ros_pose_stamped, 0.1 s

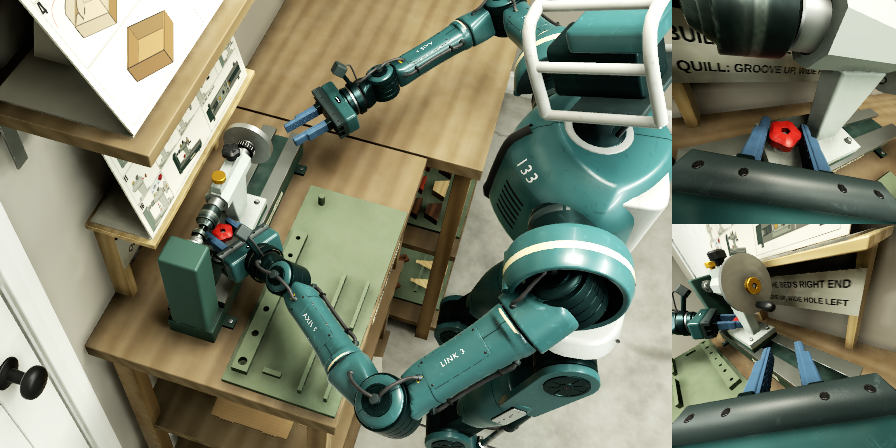R 532 -206 144, 76 60 -26, 62 -79 0, 30. L 626 36 105, 75 -58 -31, -61 -79 -1, 39. Base. Camera 305 867 1324, 7 -59 -80, -98 -17 4
right_pose: {position: {x: 0.5324, y: -0.2058, z: 0.1443}, orientation: {x: -0.750, y: -0.259, z: -0.575, w: 0.200}}
right_gripper: {position: 0.0300}
left_pose: {position: {x: 0.6256, y: 0.0360, z: 0.1055}, orientation: {x: 0.765, y: -0.262, z: 0.557, w: 0.188}}
left_gripper: {position: 0.0390}
base: {forward: 0.0000, left: 0.0000, turn_left: 0.000}

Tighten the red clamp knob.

right_pose: {position: {x: 0.5324, y: -0.2060, z: 0.1443}, orientation: {x: -0.750, y: -0.259, z: -0.575, w: 0.200}}
left_pose: {position: {x: 0.6230, y: 0.0349, z: 0.1074}, orientation: {x: 0.738, y: -0.328, z: 0.541, w: 0.236}}
left_gripper: {position: 0.0325}
base: {forward: 0.0000, left: -0.0001, turn_left: 0.000}
